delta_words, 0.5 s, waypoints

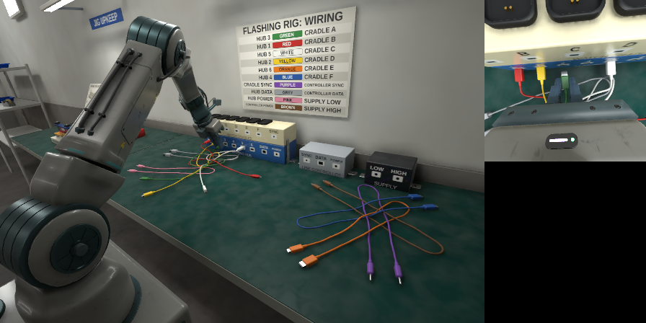R -125 337 954, 27 90 34, 78 0 -62, 15. Base. Camera 382, -4 40 92, 100 9 0

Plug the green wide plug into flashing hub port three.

R right 9 up 1 away 12 close 15 B500500500
